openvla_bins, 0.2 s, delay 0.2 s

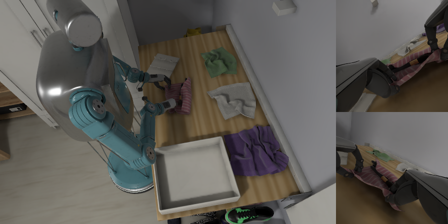R 18 -35 1343, 15 14 98, 91 -41 -8, 0, tips 14 38 125, 21 48 125, 5 50 124. L -7 -152 1425, 54 53 66, -83 48 29, 13, tips 15 -32 124, 21 -60 125, 4 -60 125. Base. Camera 1915, -11 -54 -84

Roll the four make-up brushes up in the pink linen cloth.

128 128 128 128 128 128 0 128 128 128 128 128 128 128 128 128 127 129 128 128 129 128 4 128 126 128 128 130 128 128 131 128 128 128 128
